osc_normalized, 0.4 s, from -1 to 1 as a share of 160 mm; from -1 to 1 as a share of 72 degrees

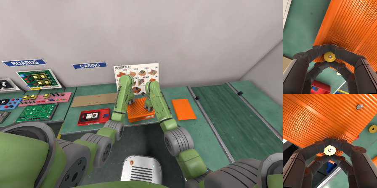R 500 -13 923, 0 0 -100, 80 -61 0, 0, tips 19 -6 146, 18 5 146, -18 5 146, -18 -6 146. L 542 159 922, 0 0 -100, -73 -68 0, 0, tips 18 5 146, 18 -6 146, -18 -5 146, -18 6 146. Base. Head 7 52. Camera 109 10 1604, 61 7 -79, 12 -99 0

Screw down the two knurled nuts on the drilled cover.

[-0.003, 0.000, 0.000, -0.001, -0.003, -0.537, 1.00, 0.001, 0.016, -0.008, 0.000, -0.023, -0.013, 0.000, -0.024, -0.015, 0.000, 0.025, -0.016, 0.000, 0.000, 0.002, 0.000, -0.004, -0.541, 1.00, 0.000, -0.006, -0.001, 0.000, 0.000, 0.000, 0.000, 0.000, 0.000, 0.000, 0.000, 0.000, 0.000, 0.000, 0.000, 0.000, 0.000]
